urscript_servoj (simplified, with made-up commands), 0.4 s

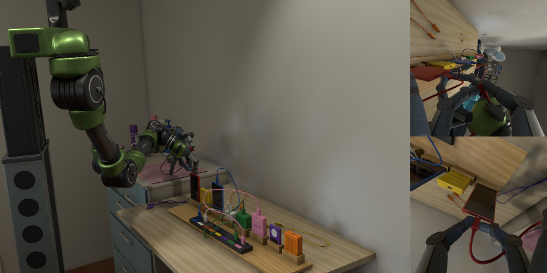R joints -61 26 82 -59 -96 -82, 488 225 180, 44 11 -89, -68 68 -25, 53, tips 0 -16 146, 12 103 128, -12 5 142. L joints 37 6 96 115 -102 104, 499 256 267, 35 -88 -32, 7 -32 95, 51, tips 0 15 143, 12 -104 128, -12 -2 142. Torso joints 628. Base. Camera 147 -1556 748, 22 95 -23, 97 -23 -5
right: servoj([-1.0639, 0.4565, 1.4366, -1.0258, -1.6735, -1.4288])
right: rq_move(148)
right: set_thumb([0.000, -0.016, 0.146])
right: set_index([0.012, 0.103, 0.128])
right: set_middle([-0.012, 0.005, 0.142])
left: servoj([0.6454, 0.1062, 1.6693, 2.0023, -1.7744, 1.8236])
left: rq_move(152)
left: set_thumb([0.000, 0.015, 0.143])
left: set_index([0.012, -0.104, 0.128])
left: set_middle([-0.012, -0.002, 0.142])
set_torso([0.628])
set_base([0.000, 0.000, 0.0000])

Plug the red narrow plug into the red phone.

right: servoj([-1.0632, 0.4604, 1.4447, -1.0272, -1.6826, -1.4428])
right: rq_move(174)
right: set_thumb([0.000, -0.003, 0.144])
right: set_middle([-0.012, -0.016, 0.130])
left: rq_move(182)
left: set_thumb([0.000, 0.006, 0.139])
left: set_index([0.012, -0.103, 0.128])
left: set_middle([-0.012, 0.011, 0.135])
set_base([0.000, 0.000, -0.0001])
